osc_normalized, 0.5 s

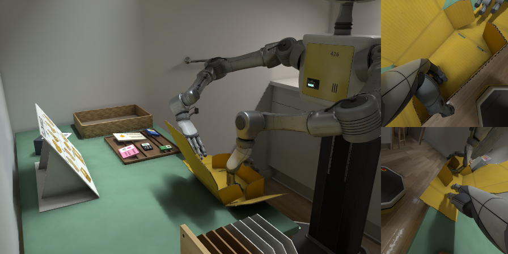R 559 -303 823, 0 1 -100, 9 100 1, 39, tips 31 105 101, 29 155 105, 4 166 110, -19 156 106. L 524 36 833, -49 13 -86, -83 22 51, 64, tips 11 -4 133, 24 -83 135, 6 -86 134, -12 -85 132. Base. Camera 1198 839 1396, -46 -83 -33, -88 48 0

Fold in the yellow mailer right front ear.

[0.078, 0.434, -0.067, -0.028, 0.003, 0.001, 0.25, 0.000, 0.000, 0.000, 0.000, 0.000, 0.000, 0.000, 0.000, 0.000, 0.000, 0.000, 0.000, 0.002, -0.001, -0.002, 0.001, -0.003, -0.008, -0.26, 0.000, 0.000, 0.000, 0.000, 0.000, 0.000, 0.000, 0.000, 0.000, 0.000, 0.000, 0.000, 0.000, 0.000, 0.000]
